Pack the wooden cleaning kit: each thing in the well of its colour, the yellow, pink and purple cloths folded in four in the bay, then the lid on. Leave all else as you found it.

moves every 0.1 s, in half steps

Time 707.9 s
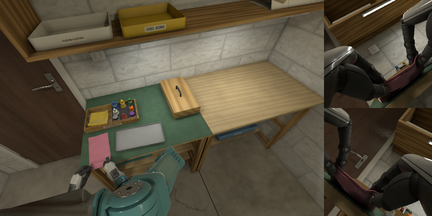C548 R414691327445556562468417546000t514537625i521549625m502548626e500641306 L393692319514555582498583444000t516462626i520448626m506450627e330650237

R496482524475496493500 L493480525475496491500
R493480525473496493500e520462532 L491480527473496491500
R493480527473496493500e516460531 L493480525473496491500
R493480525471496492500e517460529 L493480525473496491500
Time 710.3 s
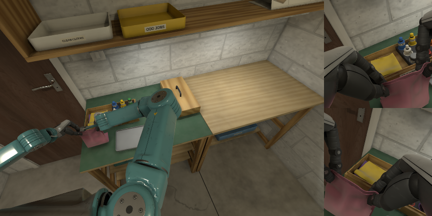C548 R404657363460591493470494595000t514537625i521549625m502548626e498588333 L382656356537591518530506405000t515462626i520449626m506450627e319622272

R494460523 L493460525498502499500
R494460521498502499500 L493460525
R496460522 L494458523500502500500
R494460521501502498500 L494460523498502499500
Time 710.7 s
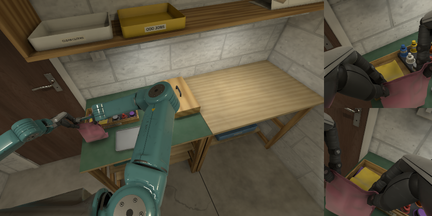C548 R403649367460591492471495596000t514537625i521549625m502548626e496581333 L381648361538591516529505404000t515462626i520449626m506450627e319618276

R494460521 L494460523498502499500
R496460524498502499500e490468499 L494460523498502499500
R496460522e488466499 L494460523500502500500
R497462520500504500500 L494460521500502500500
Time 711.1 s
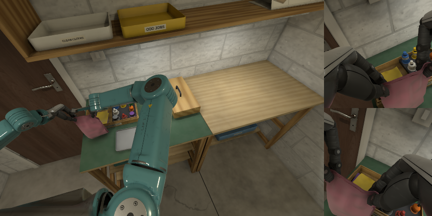C548 R402640372460591492473496596000t514537625i521549625m502548626e494575333 L380639366538591515527504404000t515462626i520449626m506450627e320613280

R495462517 L495460517502502501500e502470515
R496462515502502501500 L498462516
R499462512504500501500 L496462514504500501500
R499466510506500502500 L497464510504500501500
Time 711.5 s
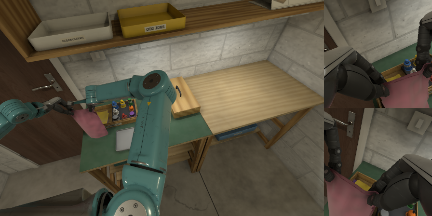C548 R401632375460591495474494596000t514537625i521549625m502548626e494570332 L379631369538591516527506404000t515462626i520449626m506450627e321607283

R500468508506500502500 L498468508506500502500
R498472506504500501500 L498472506
R499478504504500501500 L499478504504500501500
R499484504 L499484504
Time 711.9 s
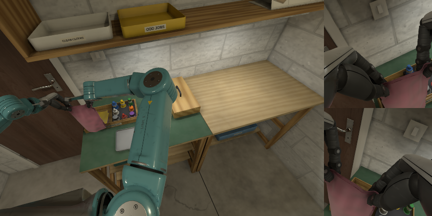C548 R401627376459591498474490596000t514537625i521549625m502548626e495568332 L379625370537591519526510404000t515462626i520449626m506450627e321605284

R499490502502500501500 L499490504502500501500
R499494502 L499494502
hold
hold
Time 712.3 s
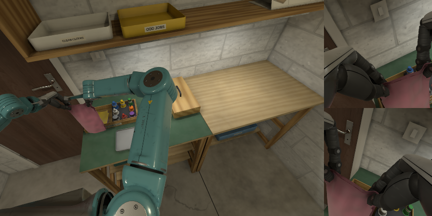C548 R400625377459591498474490596000t514537625i521549625m502548626e495567331 L379624371537591520526510404000t515462626i520449626m506450627e321604284

hold
hold
hold
hold
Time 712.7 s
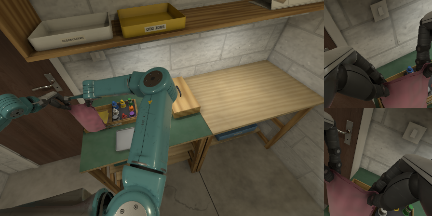C548 R400625377459591498474490596000t514537625i521549625m502548626e495567331 L379624371537591520526510404000t515462626i520449626m506450627e321604284

hold
hold
hold
hold
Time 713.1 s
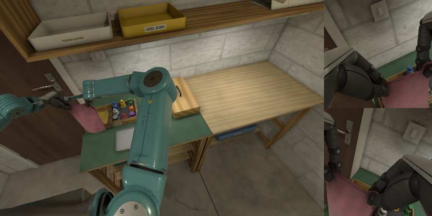C548 R400625377459591498474490596000t514537625i521549625m502548626e495568331 L379624371537591520526510404000t515462626i520449626m506450627e321604284

hold
hold
hold
hold
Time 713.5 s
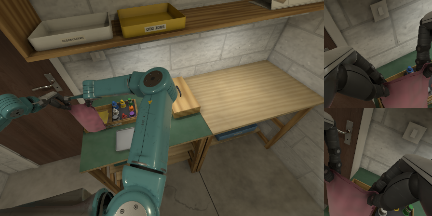C548 R400625377459591498474490596000t514537625i521549625m502548626e495568331 L379624371537591520526510404000t515462626i520449626m506450627e321604284

hold
hold
hold
hold
B505500500
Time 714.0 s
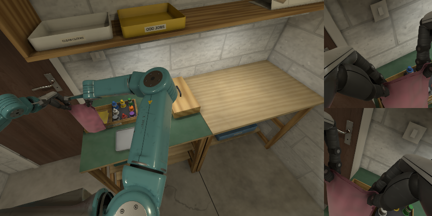C548 R400625377459591498474490596000t514537625i521549625m502548626e495568331 L379624371537591520526510404000t515462626i520449626m506450627e321604284

B518500500
B533499501
B545499501
B550498501
